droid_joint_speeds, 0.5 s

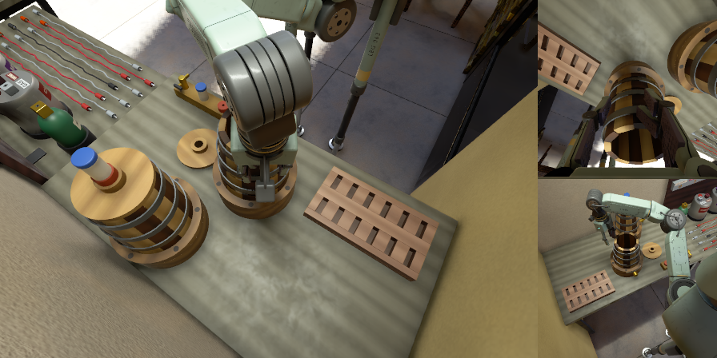R joints 39 115 -81 84 -61 111 25, 710 44 243, -17 -9 -98, 43 -90 1, 52. Torso joints 608. Base. Camera 914 148 652, -41 -19 -89, -41 91 -1

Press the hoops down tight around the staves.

[0.05, 0.12, 0.02, -0.18, 0.10, 0.03, 0.32, 0.55, 0.001, -0.001, 0.000, 0.001]
